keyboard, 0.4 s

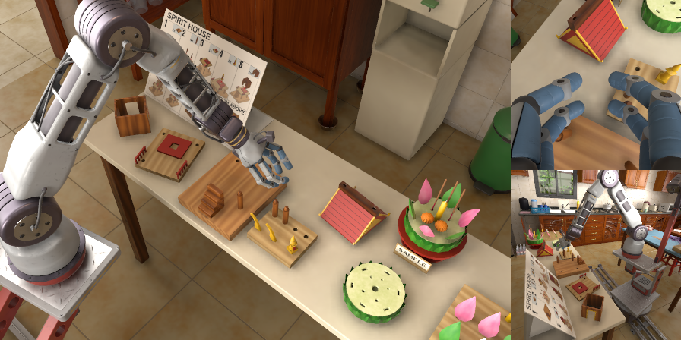R 75 1053 856, 69 70 -17, -24 1 -97, 28, tips 18 -22 147, 18 22 146, -18 22 147, -18 -22 147. Base. Camera 1997, 0 77 64, 100 -1 0

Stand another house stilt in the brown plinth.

> d18 f13 s60 e13
